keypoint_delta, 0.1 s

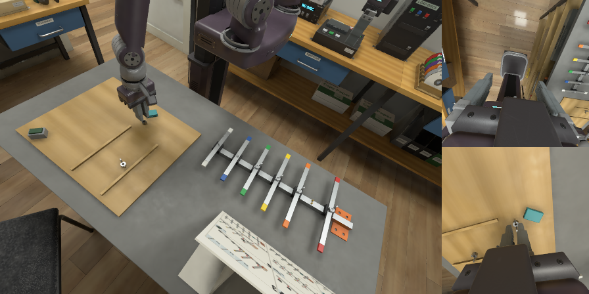R -177 540 477, 0 100 -1, 63 1 77, 13. L 476 271 672, 0 100 0, -55 0 -83, 94. Base. Camera 593, 13 81 57, 99 -16 0

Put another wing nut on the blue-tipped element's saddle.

R501501499 L500500500 B500500500
